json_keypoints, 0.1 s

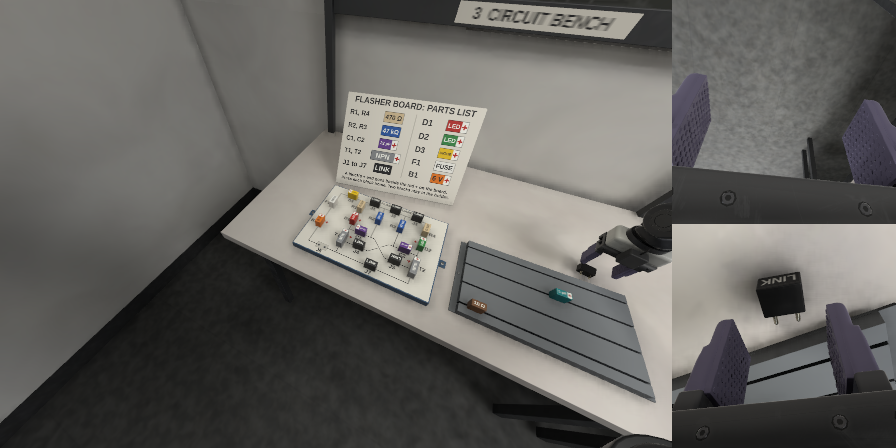R 189 -768 37, 0 -1 -100, -92 -40 0, 55. L 526 452 263, 0 0 -100, 64 -77 0, 94. Base. Head -25 52. Camera 228 -32 553, 56 -26 -79, -42 -91 0
{"right": {"points": [189.2, -767.3, 157.4, 223.3, -753.2, 37.2, 154.6, -783.2, 37.6]}, "left": {"points": [525.4, 451.9, 383.4, 562.4, 408.3, 263.5, 489.3, 495.8, 263.3]}, "base": [0.0, 0.0, 0.000], "head": [-0.435, 0.906]}

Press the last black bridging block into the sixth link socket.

{"right": {"points": [189.4, -768.0, 149.4, 219.8, -755.5, 29.3, 158.5, -782.3, 29.5]}, "left": {"points": [525.4, 451.9, 383.7, 562.3, 408.4, 263.8, 489.3, 495.9, 263.6]}, "base": [0.1, 0.0, 0.000]}
